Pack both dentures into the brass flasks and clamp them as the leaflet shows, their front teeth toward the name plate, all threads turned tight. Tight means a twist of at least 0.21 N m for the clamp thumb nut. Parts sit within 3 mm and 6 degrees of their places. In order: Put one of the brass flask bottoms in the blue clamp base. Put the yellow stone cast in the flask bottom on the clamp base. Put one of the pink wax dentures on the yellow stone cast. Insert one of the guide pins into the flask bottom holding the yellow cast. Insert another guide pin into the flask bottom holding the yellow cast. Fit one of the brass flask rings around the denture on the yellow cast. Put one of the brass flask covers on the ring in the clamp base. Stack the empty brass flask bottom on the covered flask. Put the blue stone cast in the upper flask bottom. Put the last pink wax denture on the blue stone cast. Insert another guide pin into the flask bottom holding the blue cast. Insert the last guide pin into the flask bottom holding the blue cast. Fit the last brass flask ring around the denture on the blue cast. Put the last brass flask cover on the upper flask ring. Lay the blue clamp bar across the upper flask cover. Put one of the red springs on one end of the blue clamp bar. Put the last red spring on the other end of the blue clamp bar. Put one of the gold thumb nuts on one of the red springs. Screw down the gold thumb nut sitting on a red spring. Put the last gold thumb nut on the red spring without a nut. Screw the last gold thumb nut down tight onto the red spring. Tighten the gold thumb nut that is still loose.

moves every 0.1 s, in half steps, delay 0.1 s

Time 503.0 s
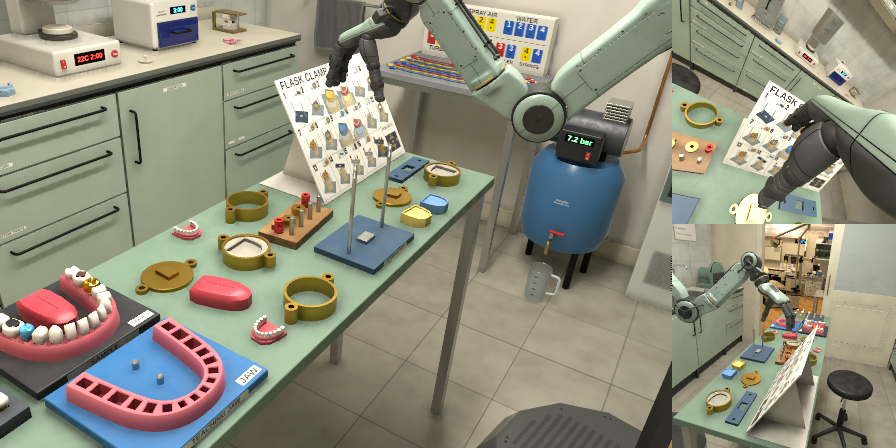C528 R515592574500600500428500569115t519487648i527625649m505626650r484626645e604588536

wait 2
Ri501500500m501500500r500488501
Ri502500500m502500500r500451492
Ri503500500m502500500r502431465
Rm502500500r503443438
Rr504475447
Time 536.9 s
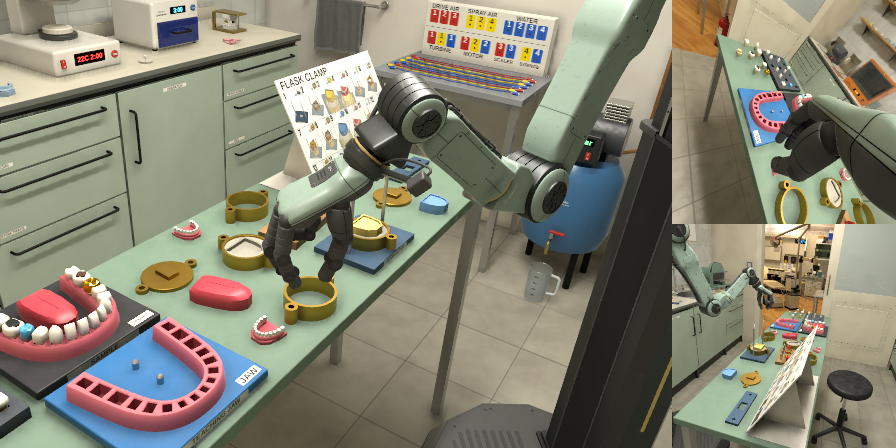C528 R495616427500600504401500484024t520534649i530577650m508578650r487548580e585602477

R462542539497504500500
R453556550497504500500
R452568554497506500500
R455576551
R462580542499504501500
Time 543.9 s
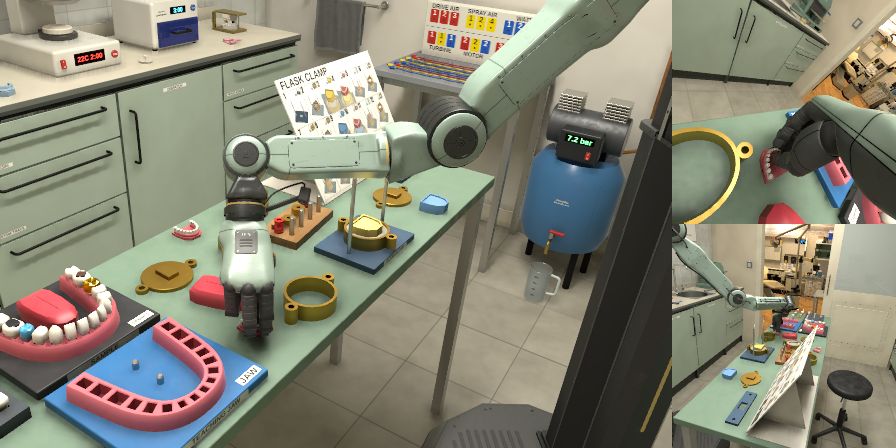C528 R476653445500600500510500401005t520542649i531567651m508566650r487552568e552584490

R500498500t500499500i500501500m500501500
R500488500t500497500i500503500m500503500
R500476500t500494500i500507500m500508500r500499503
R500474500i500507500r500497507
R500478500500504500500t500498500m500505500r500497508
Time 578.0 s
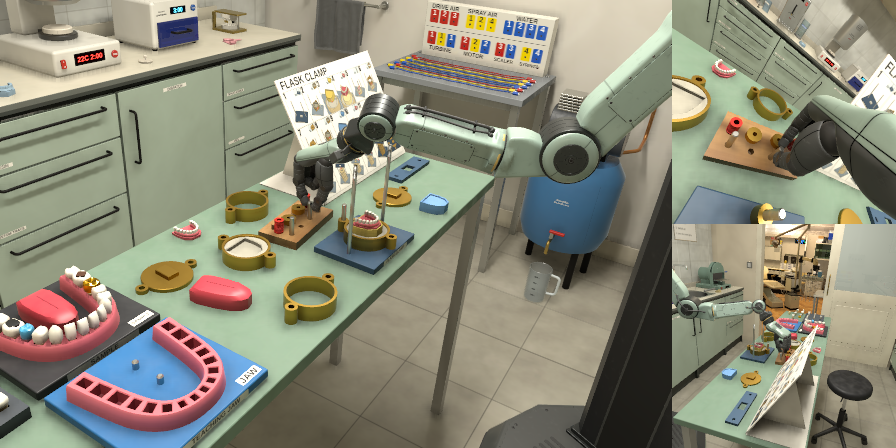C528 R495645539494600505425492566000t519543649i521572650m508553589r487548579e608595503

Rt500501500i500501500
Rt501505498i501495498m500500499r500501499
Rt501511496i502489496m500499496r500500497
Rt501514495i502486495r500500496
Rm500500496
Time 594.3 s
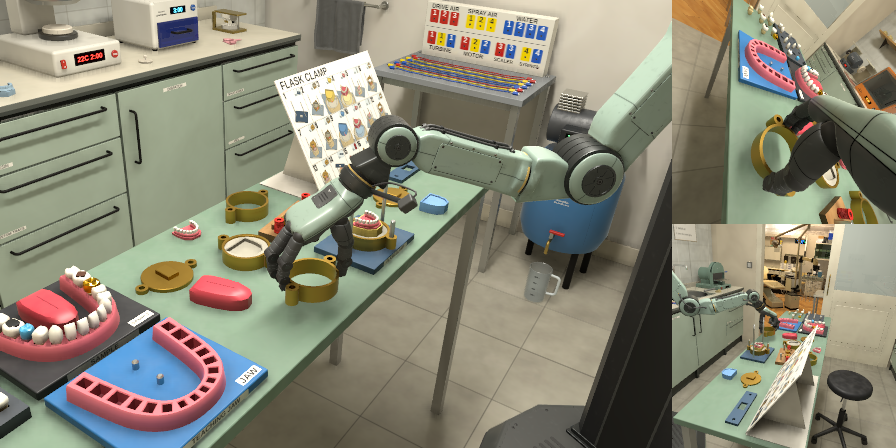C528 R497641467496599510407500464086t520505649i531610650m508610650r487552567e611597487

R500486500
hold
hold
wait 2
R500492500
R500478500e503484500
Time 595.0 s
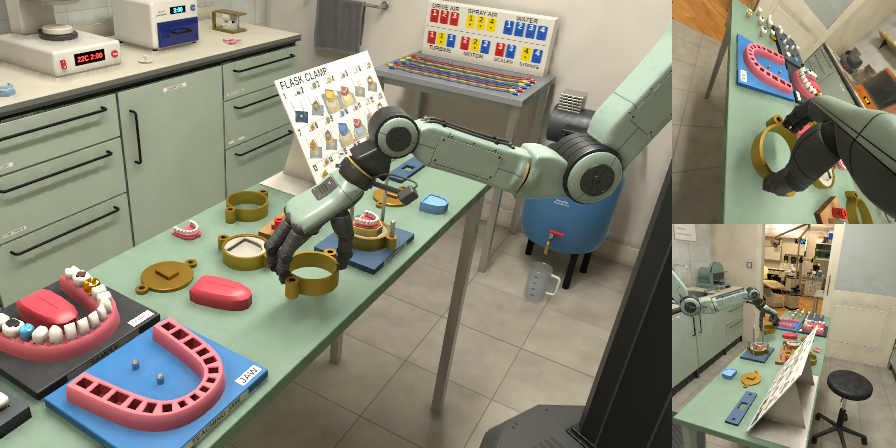C528 R497639467496599510407500464086t520505649i531610650m508610650r487552567e610596487

R500462500e503466500
R503450500e500458500
R503448500e500460500
R500452500e500460500
R500464500e503462500
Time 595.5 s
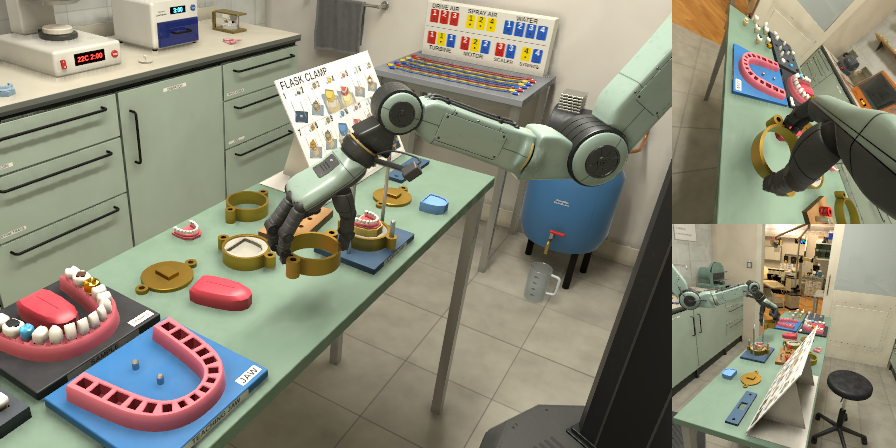C528 R497628467496599510407500464086t520505649i531610650m508610650r487552567e610588486

R500480500e503470500
hold
hold
hold
hold
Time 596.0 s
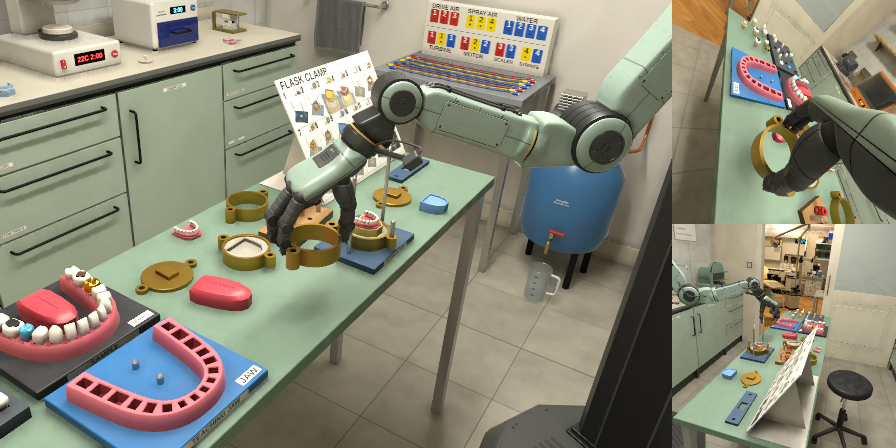C528 R497625467496599510407500464086t520505649i531610650m508610650r487552567e610582487

hold
B503500504
B509500512
B518500523
R497500494 B526501534
R498500491 B534501544
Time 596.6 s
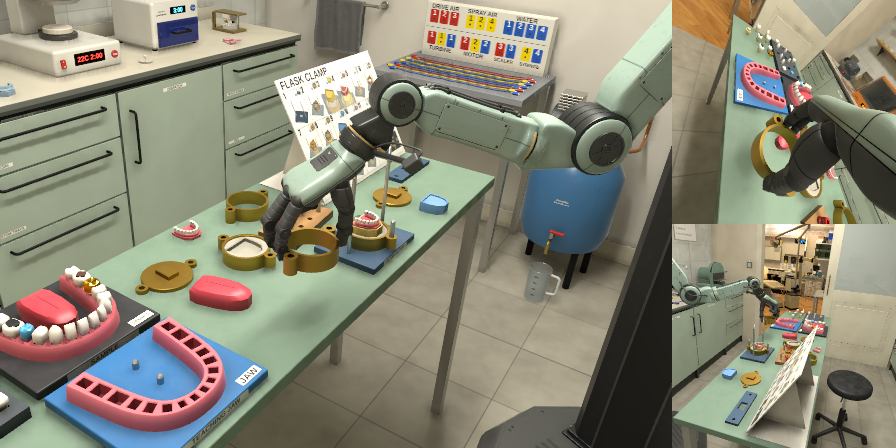C528 R495624459496599509408500460086t520505649i531610650m508610650r487552567e607582482

B540502550
B544502555
B546503559
R501496499 B548503561
B548503560
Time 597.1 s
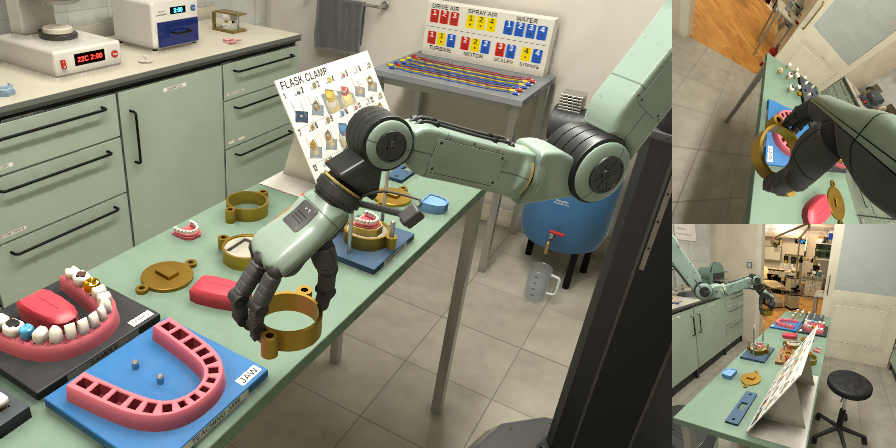C528 R490625409494599509418500443086t520505649i531610650m508610650r487552567e595582455

B546503557
B543502554
R503494503499500501500 B539502548
B533502542
B526501533
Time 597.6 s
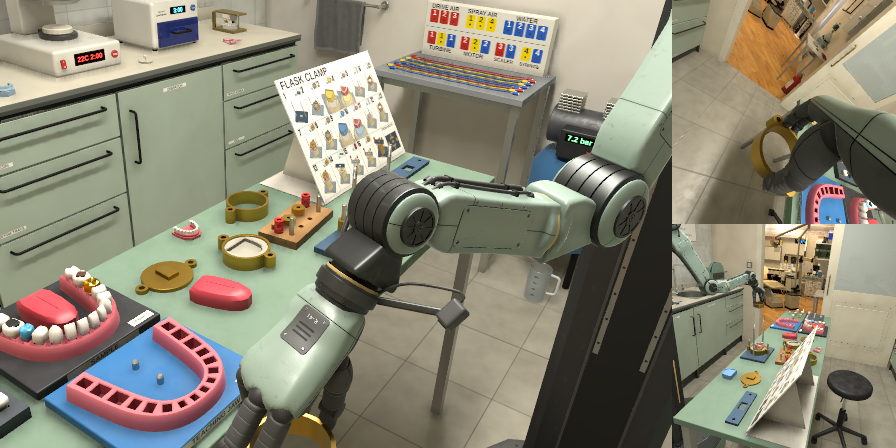C528 R494625355492599507432500427086t520505649i531610650m508610650r487552567e588582423

B518501521
R501492507 B509501511
R500492508 B503501502
B504500493
B508500485
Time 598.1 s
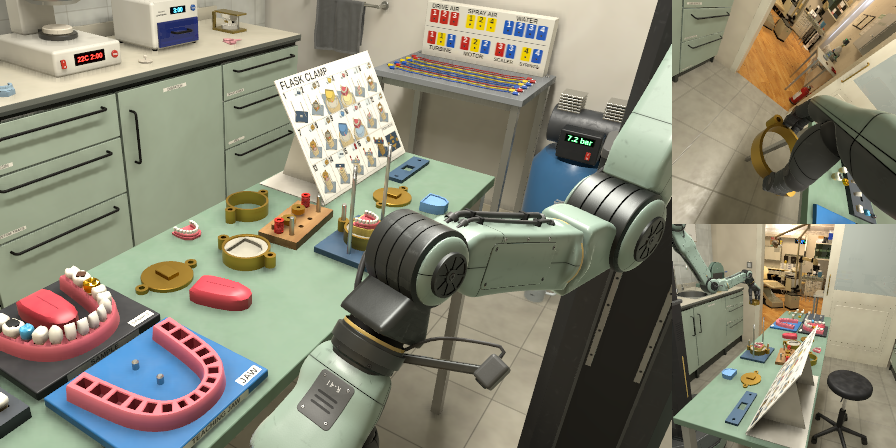C528 R498625338492599507438500422086t520505649i531610650m508610650r487552567e587582412

B513500476
B517500467
R497498500 B521500459
R498496504 B525499452
B528499446
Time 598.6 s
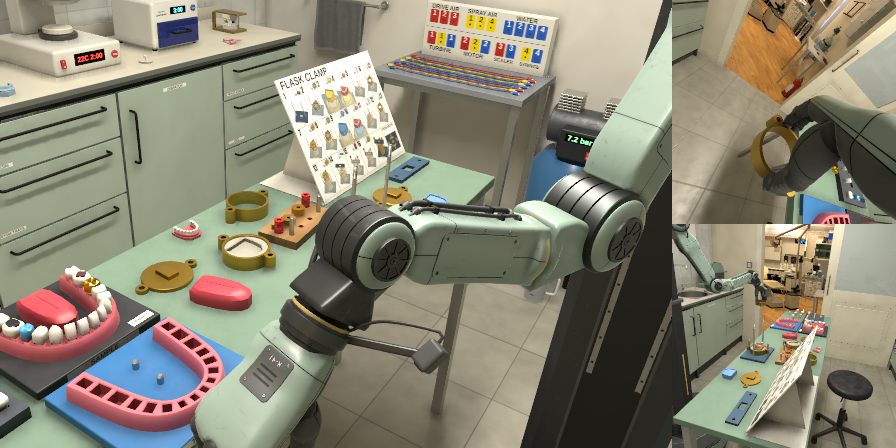C528 R483625345492599507430500428086t520505649i531610650m508610650r487552567e578582410

B530499441
R499498499 B532498437
B534498433
B534498433
R500496503 B535498432
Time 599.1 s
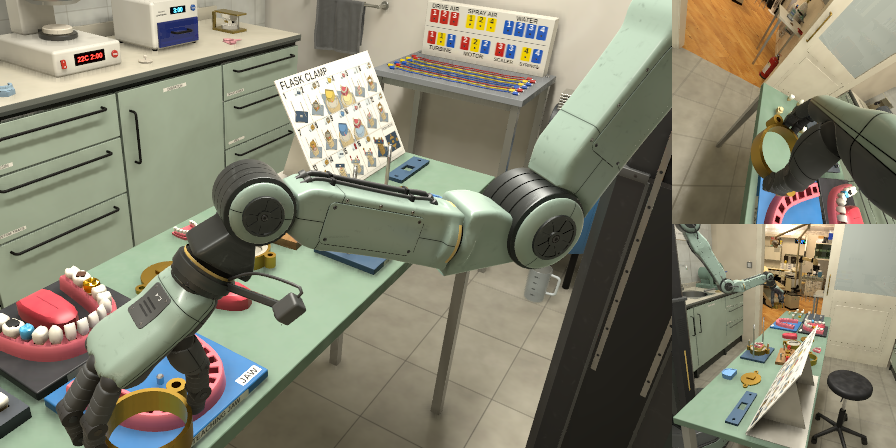C528 R452625369494599509416500445086t520505649i531610650m508610650r487552567e559582411

B535497432
B534497434
B532498438
R501496499 B531498443
B529498446
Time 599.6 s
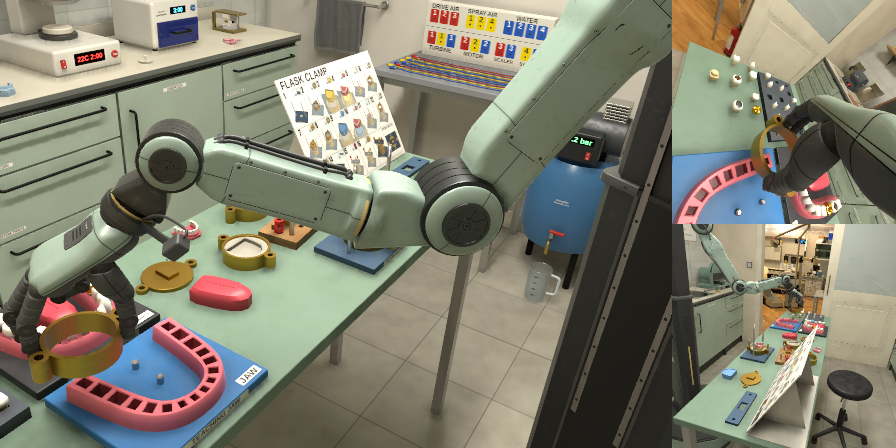C528 R424625403496599510405500468086t520505649i531610650m508610650r487552567e538582417

B525498453
B522498460
R504494499 B518499468
B514499476
B510499483
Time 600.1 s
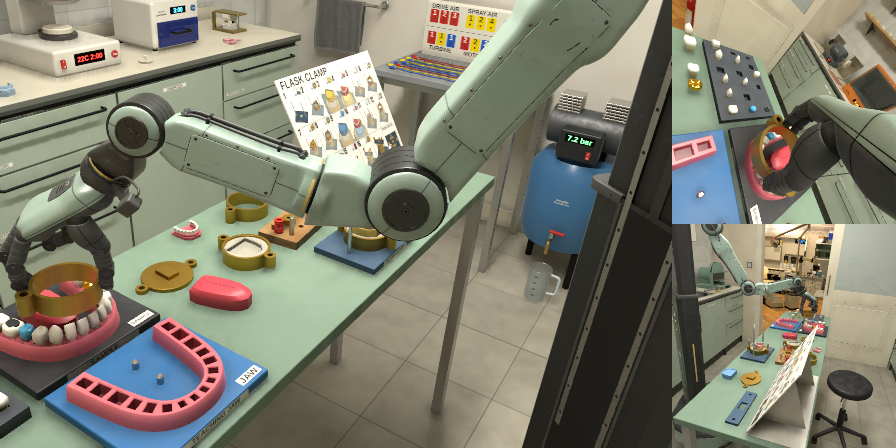C528 R410625430498599510401500485086t520505649i531610650m508610650r487552567e525582424

R502494496 B506499490
hold
hold
hold
hold
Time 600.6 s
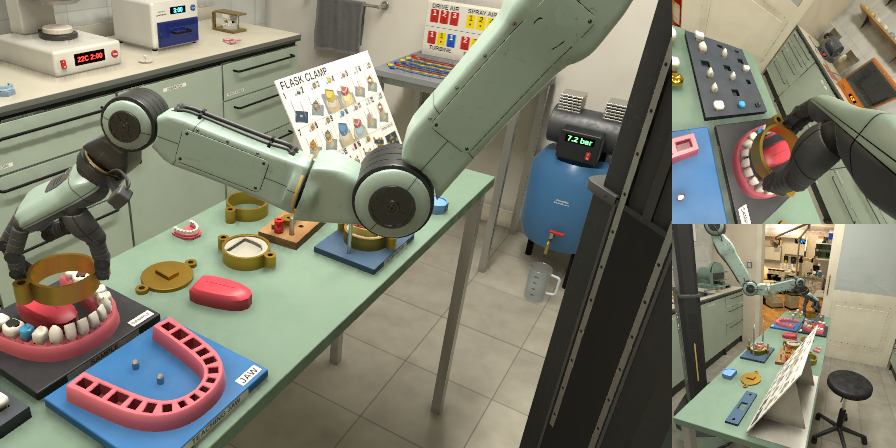C528 R407625435498599510401500488086t520505649i531610650m508610650r487552567e522582425

hold
R514492509500504500500
R531486523500510500500
R552480537500516500500
R568474546500522500500
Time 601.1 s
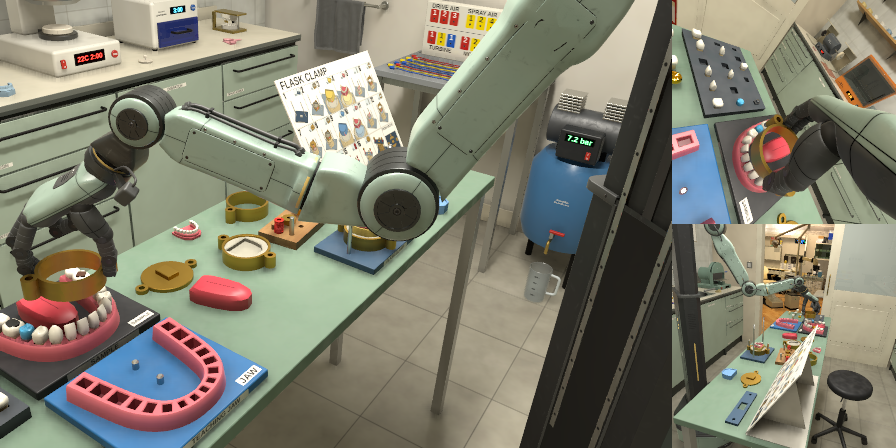C528 R411624437499599510400500492086t520505649i531610650m508610650r487552567e525584425

R578472554500526500500
R579472558500526500500
R580472560500526497500
R582472558500526497500
R583470560501528499500
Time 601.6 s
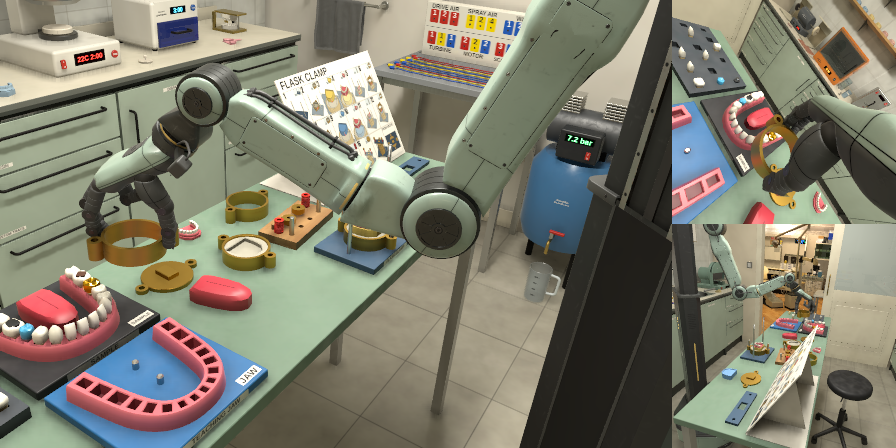C528 R431617452501599510401499515086t520505649i531610650m508610650r487552567e540590427

R583470560501528499500
R582472561500526497500
R580472560500526497500
R582472561500526497500
R583472560500528497500
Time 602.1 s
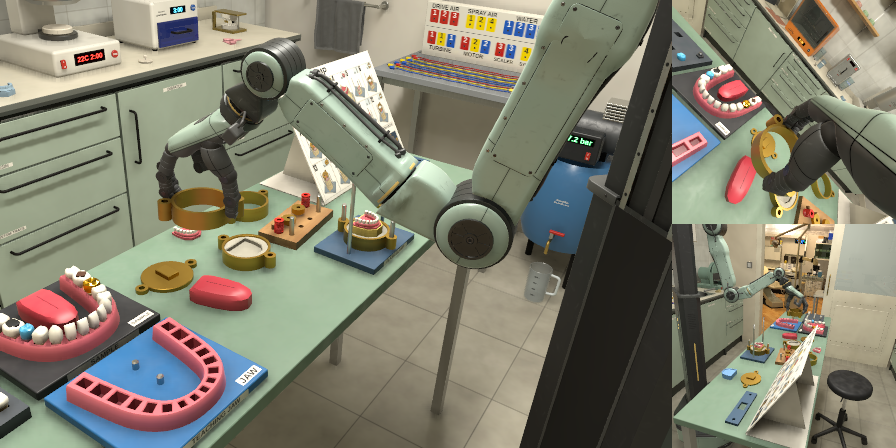C528 R454610469503599510408499540086t520505649i531610650m508610650r487552567e552594427

R582472558501528499500
R580470560501526499500
R582472561500526497500
R582472561500528497500
R582472561500528497500
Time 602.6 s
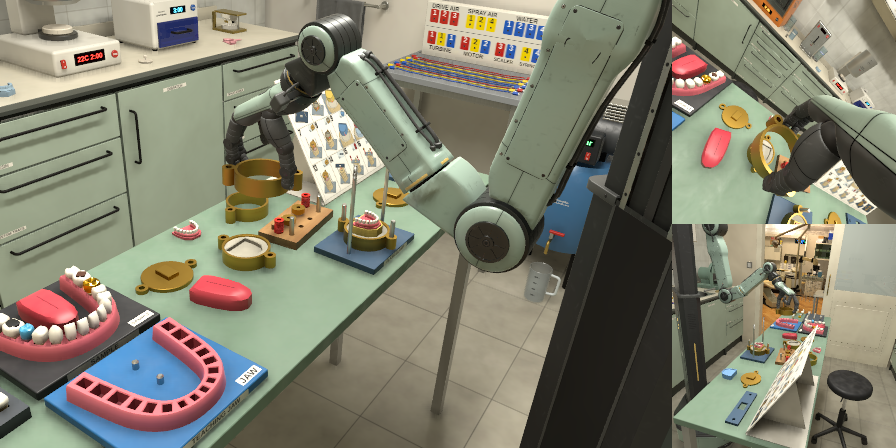C528 R477603485506600508421499562086t520505649i531610650m508610650r487552567e559595427

R582472561501526499500
R583472560501526499500
R583474560500528497500
R583482563500528497500
R583490563501528499500
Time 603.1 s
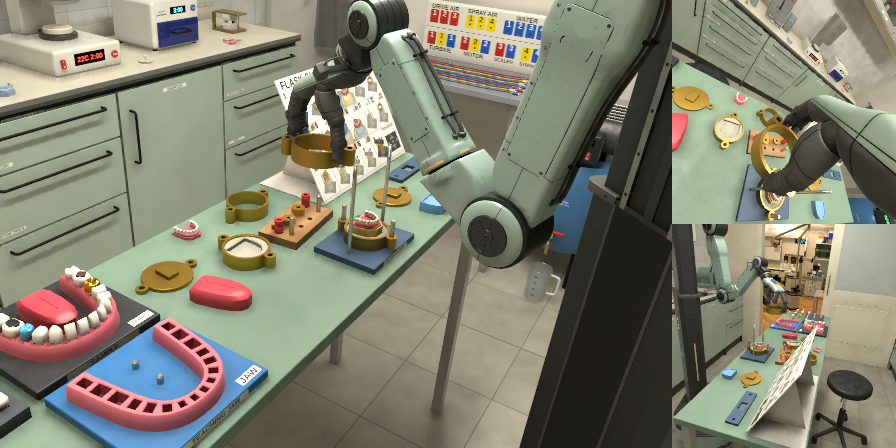C528 R499596501508600506440500580086t520505649i531610650m508610650r487552567e562595430

R583496563501528499500
R582506561500526497500
R565534549500522497500
R543566534501514499500
R522588515501508499500
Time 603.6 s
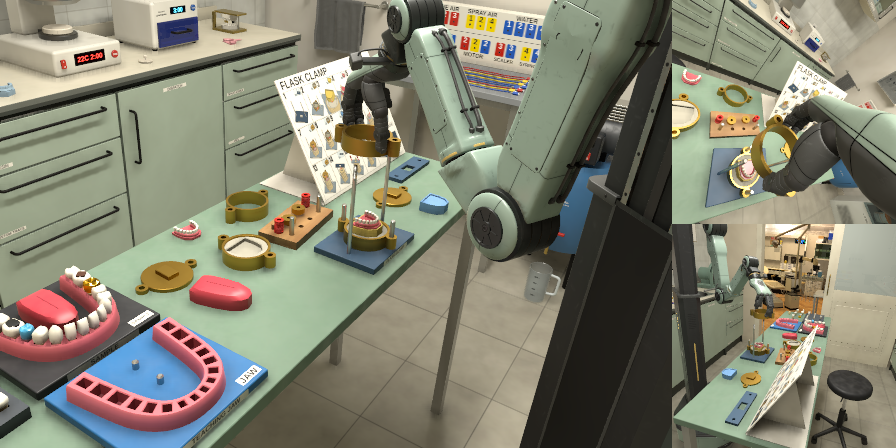C528 R521598518509600503461501592086t520505649i531610650m508610650r487552567e565595432

R505598503
R499598499
R499590499
R499566499
R499542499
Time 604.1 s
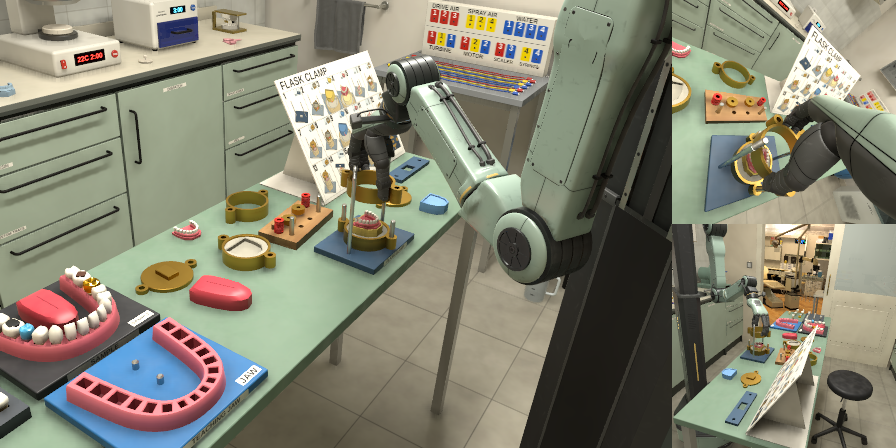C528 R524622519510599503465501594086t520505649i531610650m508610650r487552567e572596421

R499520499
hold
R500498500
hold
hold
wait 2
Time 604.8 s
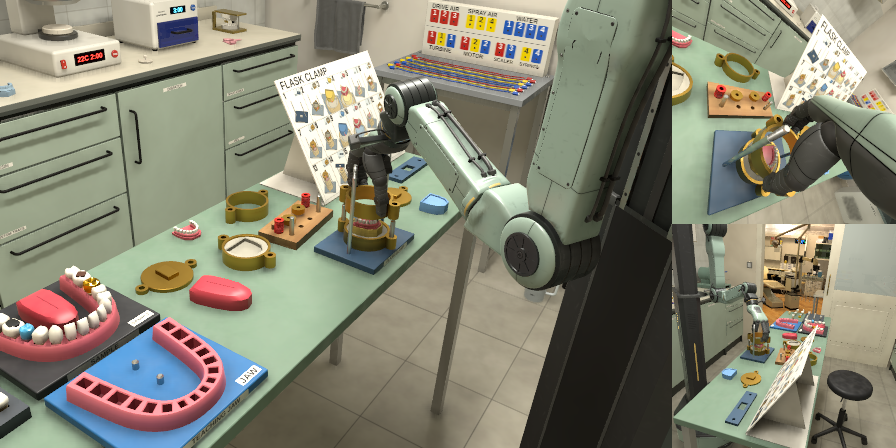C528 R524630520510599503464500593086t520505649i531610650m508610650r487552567e573596419

R501498499500498500500
R501502499
R500504500500498500500
R500504500
R500502500
R500502500
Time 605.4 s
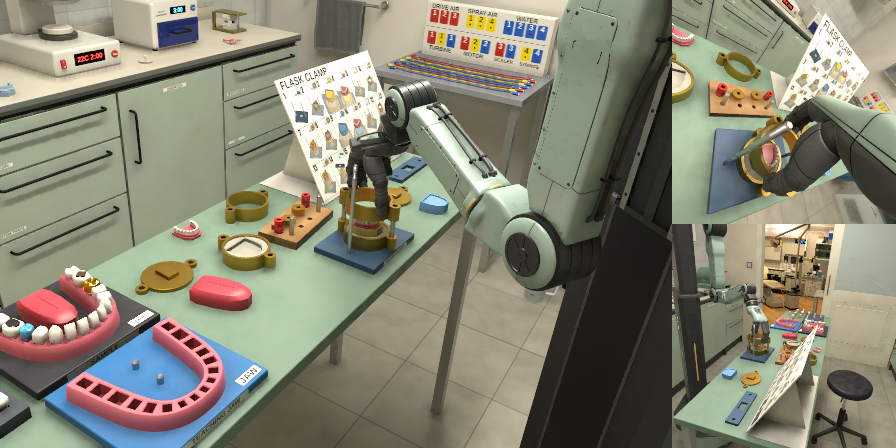C528 R524631520510599503463500593086t520505649i531610650m508610650r487552567e573596418

R500502500
R501502499
R501502499
R501504499
R500508500
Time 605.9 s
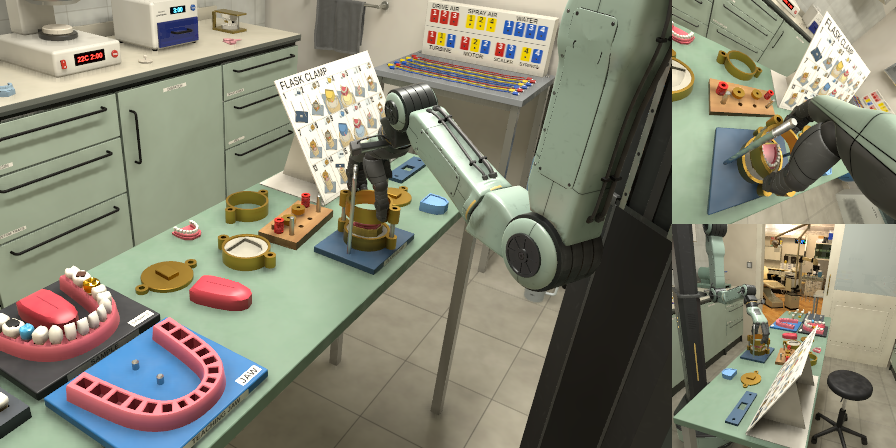C528 R524633520510599504463500593086t520505649i531610650m508610650r487552567e574596418

R499508499
R499506499
R500506500
R501508499
R501508499
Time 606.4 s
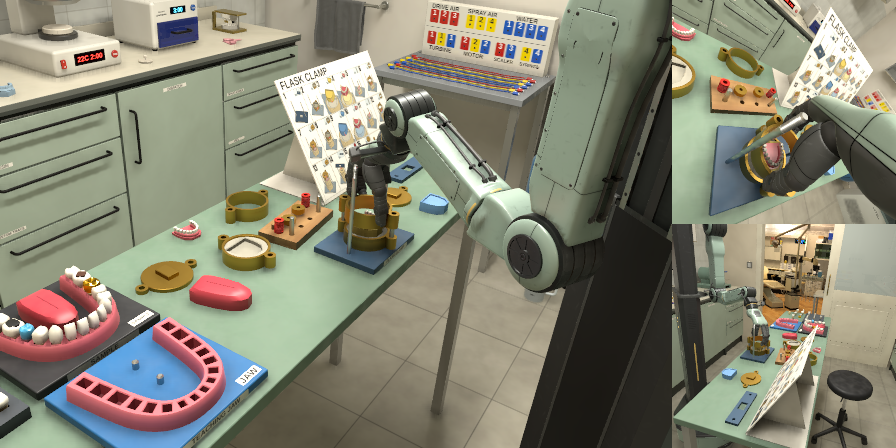C528 R524636520510599504463500593086t520505649i531610650m508610650r487552567e574596417

R500508500
R500506500i498482500
R500506500
R500506500
R500508500
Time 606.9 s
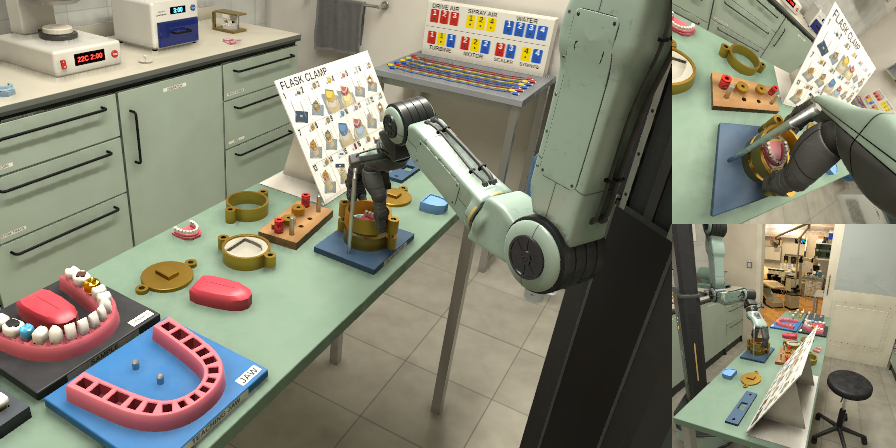C528 R524639520510599503463500593086t520505649i530610650m508610650r487552567e574596417

R500508500
R500504500
R500500500
hold
hold
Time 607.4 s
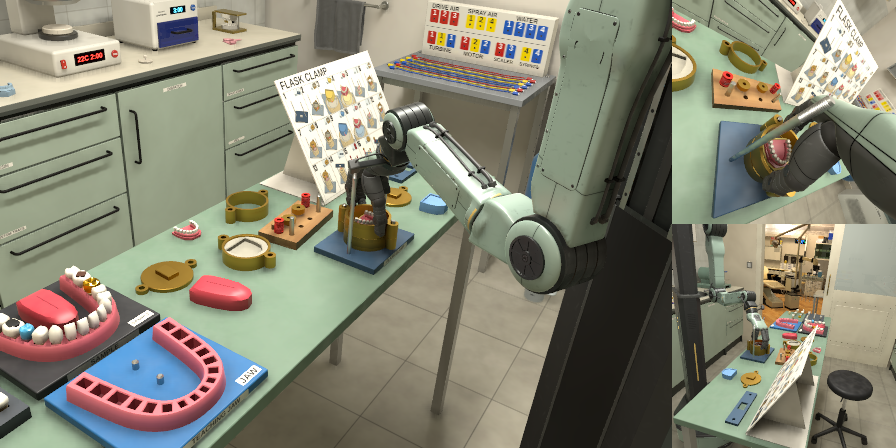C528 R524641520510599503463500593086t520505649i530610650m508610650r487552567e574596417

R501500499t501517500i499491501m500491500
Rt499500500i500499500m500499500
R500498497t500499500i500501500m500501500
hold
Rt500501500i500501500m500501500
R500498500t501500500i500501500m500501500
R500486500t500495500i500505500m500505500r500500501
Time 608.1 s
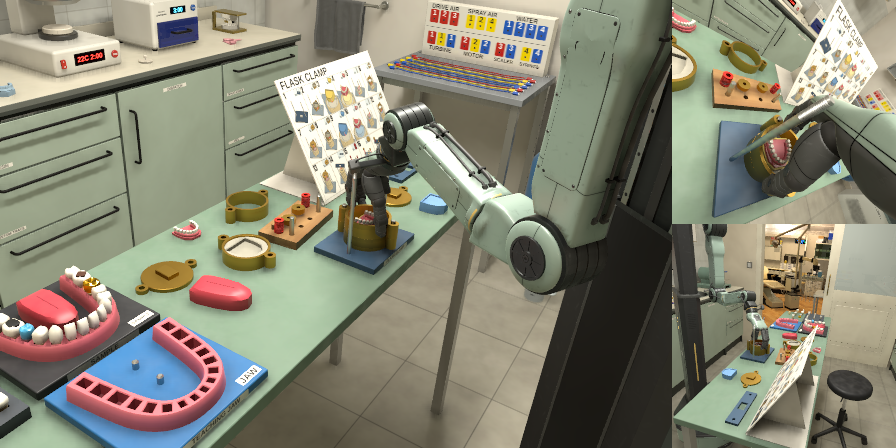C528 R524641520510599504463500593091t520502649i530612650m508612650r487552567e574596416

R500472500t500490500i500508500m500508500r500498505
R500458500r500499506
R500452500499500499500i500502500r500499506
R500458500r500499506
R500470500r500498505
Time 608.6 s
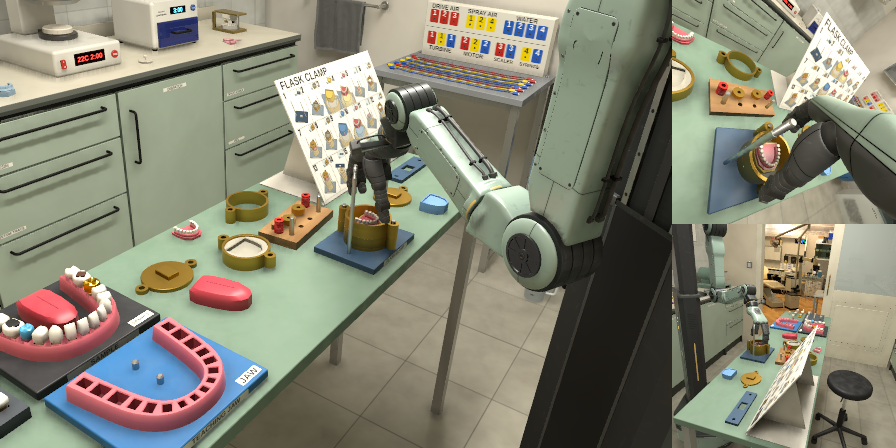C528 R524631520510599504463500593109t520492649i531620650m508620650r487550574e574596418

R500484500t499501500r500498504
Rr500499502
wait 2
Rt500499500m500499500
Rt500498500i497502500m499483498
Rt500497499i493504499m498450481
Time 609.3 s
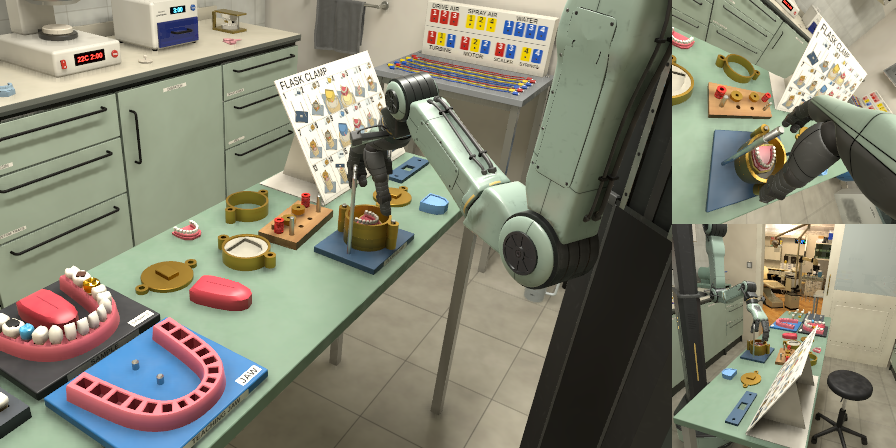C528 R524629520510599503463501593108t519492649i530620650m508619650r487548579e573596419

Rt500496499i492504499m499439454
Rt501496499i493503499m501458447
Rm502484464
Rt500499500m501497486
Rm500500495
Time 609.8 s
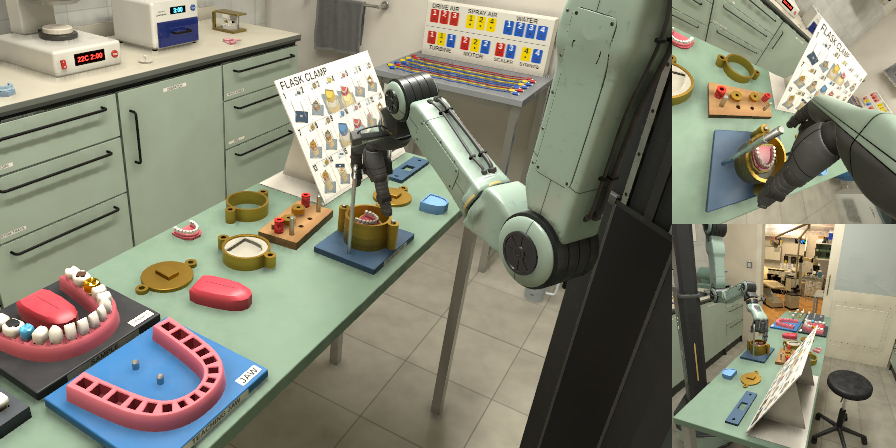C528 R524629520510599503463501593082t520487648i521624649m508553595r487548579e573596419

Rm500500498
R500490500t500504501i499496501
R500472500t500507501i499493501
R497446500t500509501i500491501
R493422498500502500500t500510500i500493499
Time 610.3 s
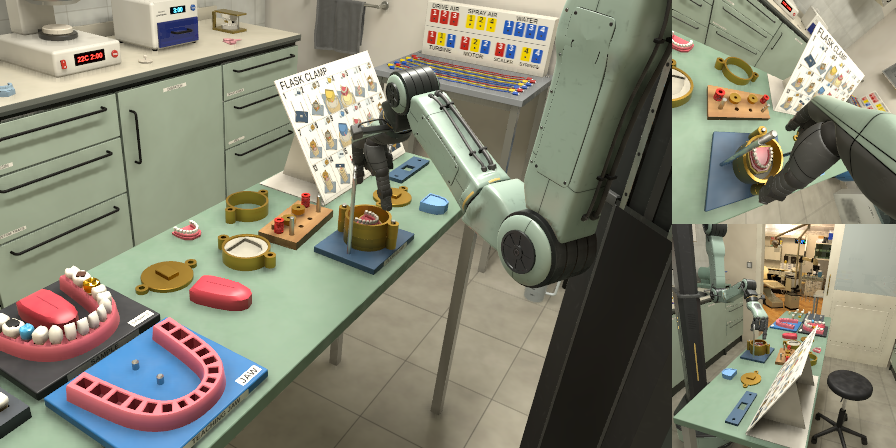C528 R524624520510599503463501593071t520493649i519614651m508552590r487548579e572596420

R482408492500506500500t500510500
R464406487499510501500t500510500i500499498
R443424478499518501500t500510499i500497499
R422452470500526503500t500510495i500493500
R407482465498528504500t501511488i500491495
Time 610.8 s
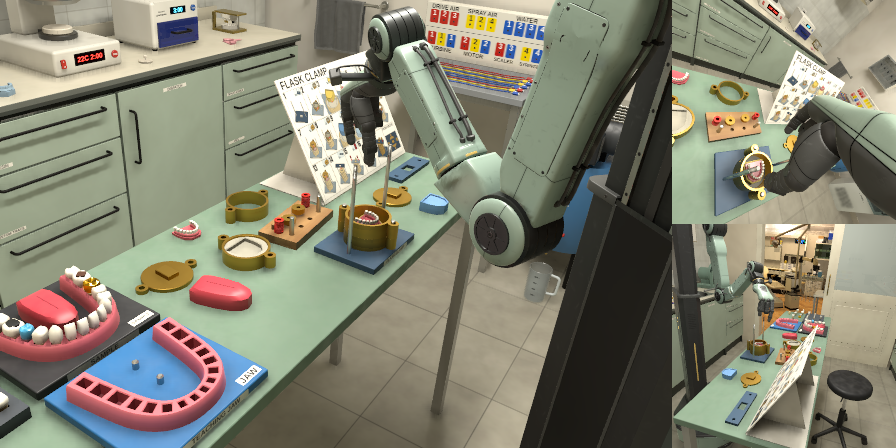C528 R516603517509600503471500596054t520508649i520608650m508552590r487548579e565595430

R403510463498530504500t502510483i500490489
R404528462498530504500i501491485
R407536462500528506500t501506492i502491486
R407538465501528504500t500507497i502491492
R407538465501530504500t500507498i501491496
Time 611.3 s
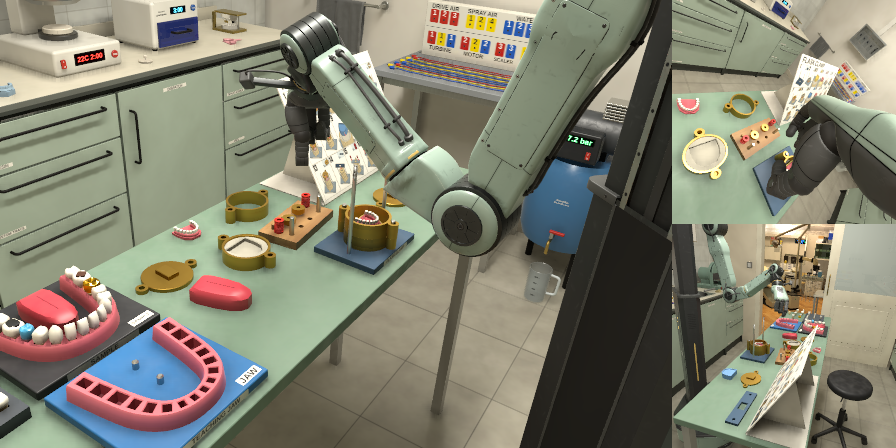C528 R488607505506600500502499600028t522524630i522589632m508552590r487548579e552593433

R406536464500530506500t500507499i501494499
R407536462500528506500t500499500i501496498m500500499r500500499
R409538464501528504500t500498500i500499500r500500501
R409538464501528504500t500501500i500499501r500500501
R411534464501528504500t501504500i500499501
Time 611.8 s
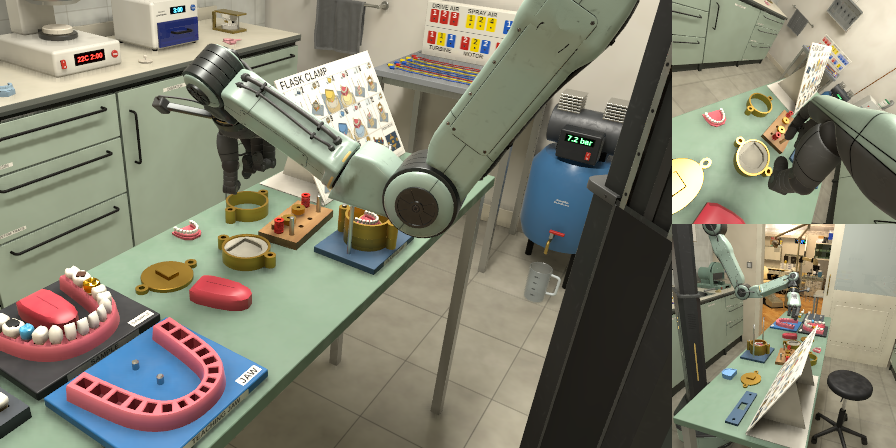C528 R462618495503600501530499595020t522528629i523582630m508552589r487548580e534587434

R420530467501526504500t501504499i501495499r500500499
R425530470501522504500t501510497i502489496m500500497r500500496
R435526475501520504500t500499500i500501500m500500501r499500500
R442524477501518504500t500498501r500500501
R446522479501516504500m500500502r500500502
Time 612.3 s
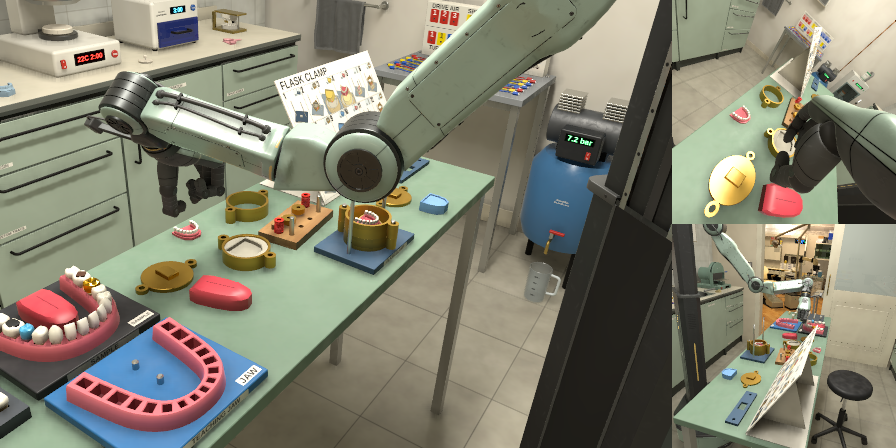C528 R440626487500600502551498586011t523534628i524577629m508552589r486548578e513575435

R454518482500514503500
R465512485500510503500
R483506493
R496500498500502500500
hold
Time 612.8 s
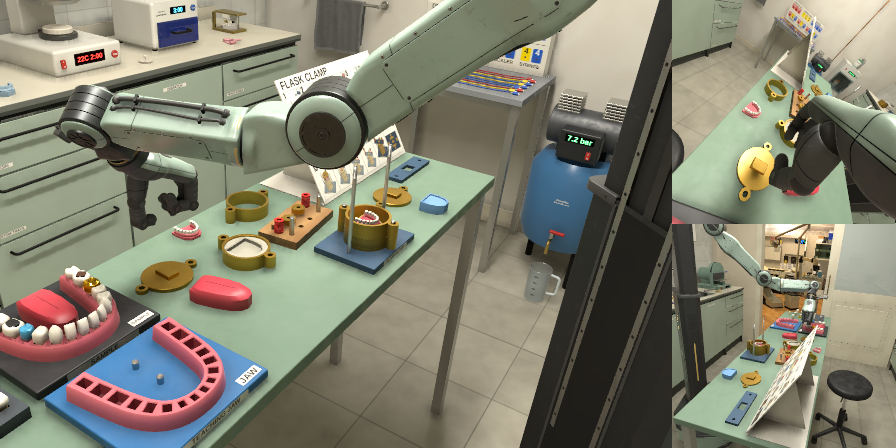C528 R431630483499600503559498581015t523532629i523581630m508552590r486548580e501564435

hold
R500502500
R500510500e503514500
R500526500e503530500
R500540500e503544500
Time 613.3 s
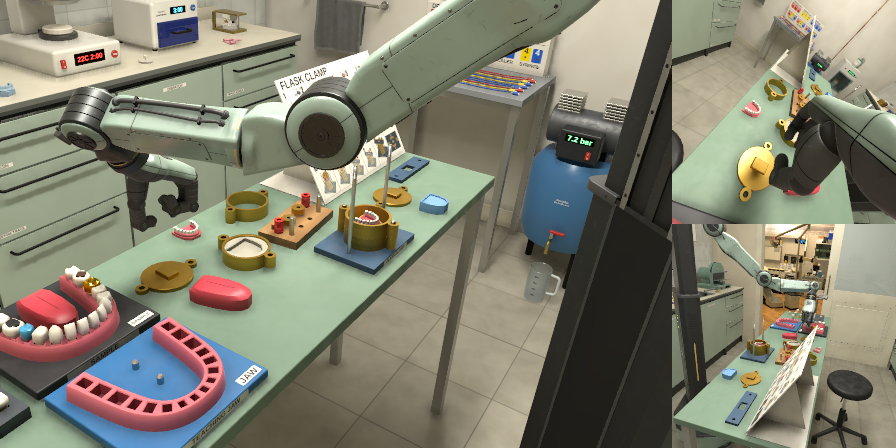C528 R431632483499600503559498580015t523532629i523581630m508552590r486548580e500564435

R500550500e503546500
R500556500e500544500
R500552500e500544500
R500544500e503544500
R500540500e503544500
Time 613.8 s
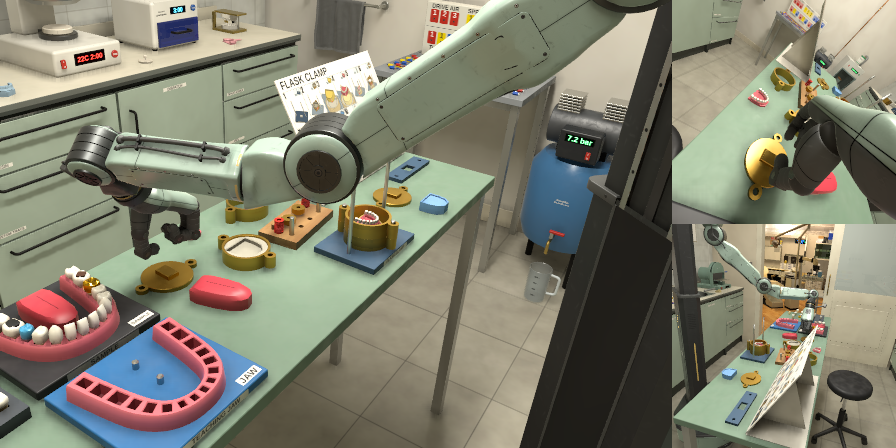C528 R431646483499600503559498580015t523532629i523581630m508552590r486548580e500576435

R500536500e503546500
R500522500e504538499
hold
hold
hold
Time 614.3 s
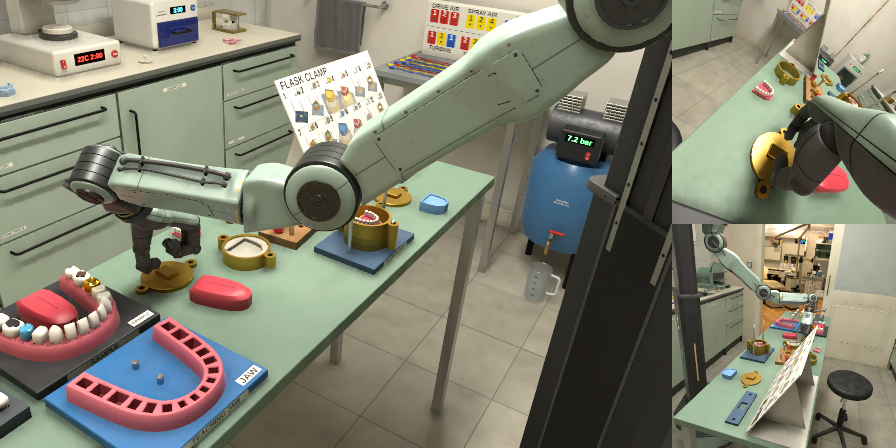C528 R431652483499600503559498580015t523532629i523581630m508552590r486548580e501586435

hold
hold
hold
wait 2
R499514499
R495528497
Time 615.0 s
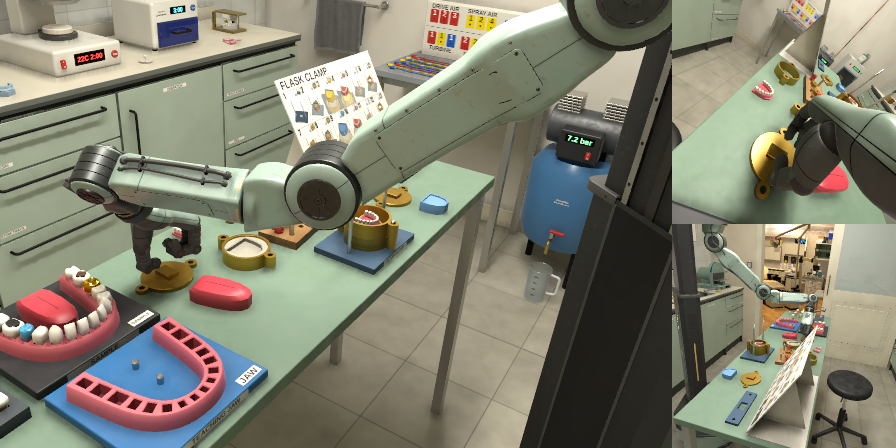C528 R431652483499600503559498580015t523532629i523581630m508552590r486548580e500586435

R495530497
R499524499
hold
hold
hold
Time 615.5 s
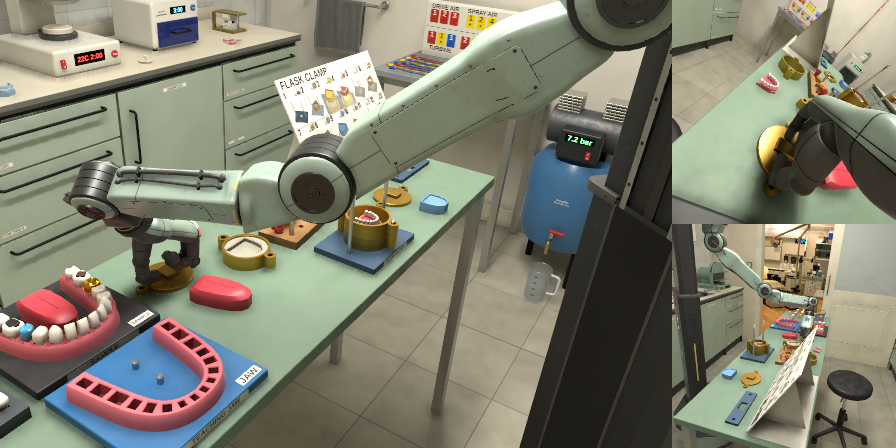C528 R431658483499600503559498580015t523532628i523581630m508552590r486548580e498584435

R500502500
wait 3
R500502500t499500500
hold
Ri499500501
hold
R500502500t500499501
Rt500501500i500499500
Rt500505500i500495500
hold
Ri500495500
Rt500499500i500500501
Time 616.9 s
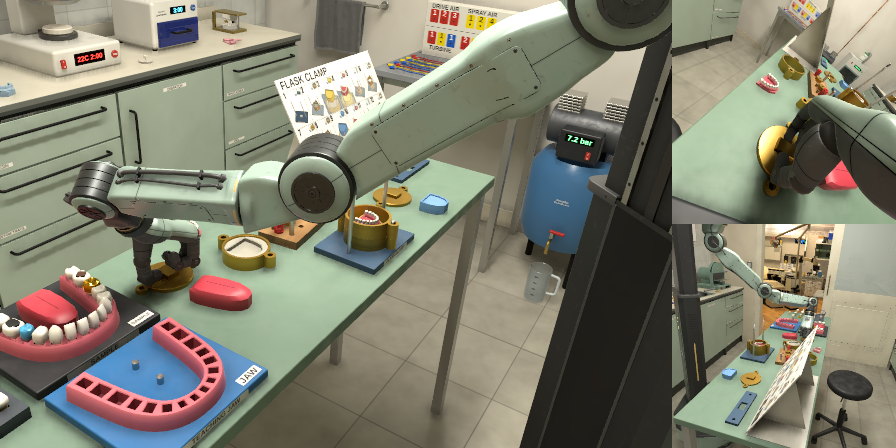C528 R431658483499600503559498580010t522536628i523577630m508552590r486548580e498584435

Rt501503498i501495498m500500498r500500499
Rt502509496i502490495m500499496r500500496
Rt502514494i503486493
Rm500500496r500500496
Rt501514494i502485493m500500496r500500497
Rm500500496r500500497
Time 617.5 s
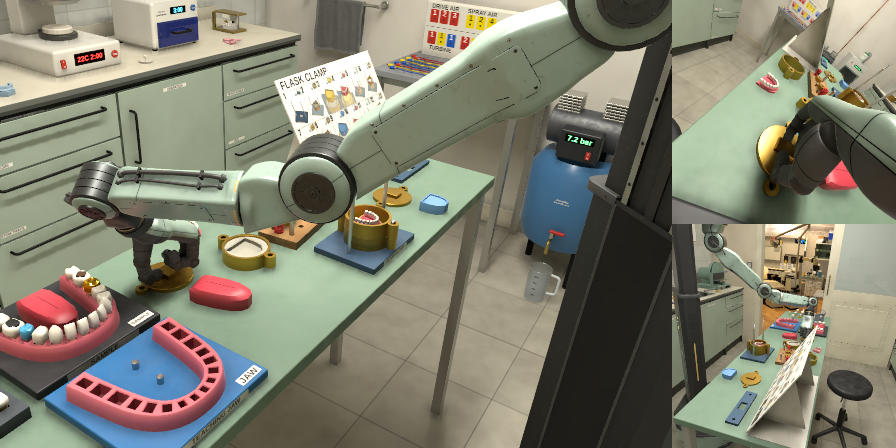C528 R431658483499600503559498580007t523537628i525575630m508552585r487548575e498584435

Rm500500496r500501497
Rm500500496r500501497
R500500500
R500494500m500501497r500501497
R500488500
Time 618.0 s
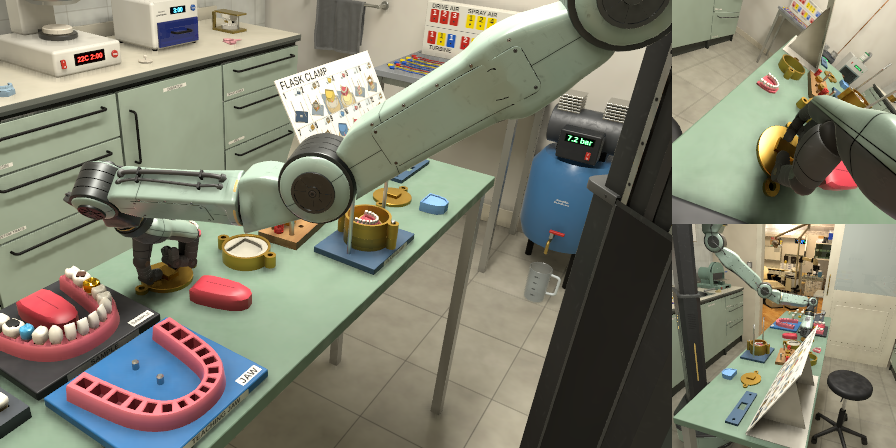C528 R431658483499600503559498580007t522537628i524575630m508552579r487549571e498584435

R500482500
R500480500t502515493i503485492m500501499r500502499
R500486500
R500488500
hold
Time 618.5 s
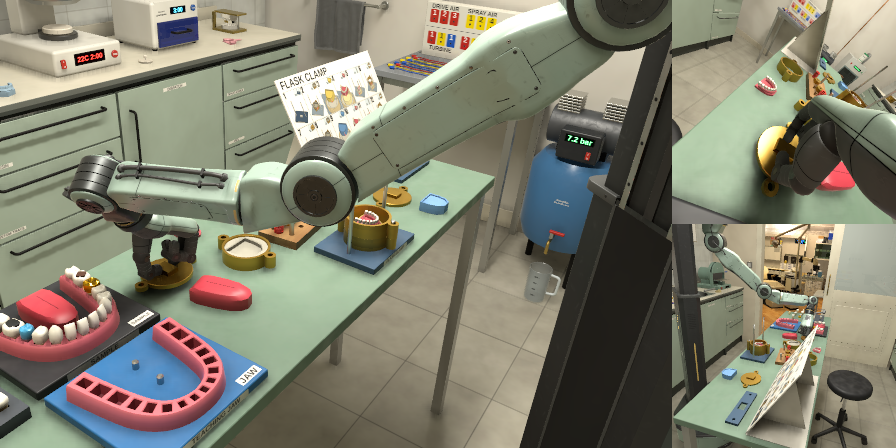C528 R431656483499600503559498580008t522537629i524574631m508554576r486552568e499585435

hold
hold
hold
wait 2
R500486500e500490500
R500472500e500476500
